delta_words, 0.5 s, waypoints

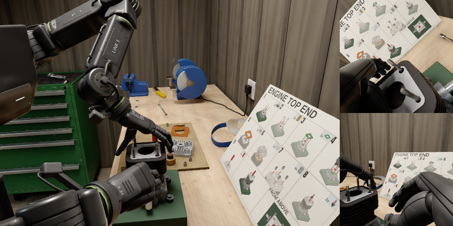R -73 287 399, -4 63 78, 87 -36 34, 11, tips 13 27 105, 18 51 105, 3 51 105, -10 52 102, -23 53 92. L -75 311 542, 0 100 0, -100 0 -9, 81, tips 13 26 94, 17 -105 94, 3 -105 96, -10 -105 92, -24 -101 75. Base. Camera 462, -1 35 94, 100 4 0

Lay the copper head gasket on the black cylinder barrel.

R right 0 tipaway 0i500501500m500500500r500500500l500500500 L up 67 near 1t499500500i500500500m500500500r500499500l500500501 B500500500
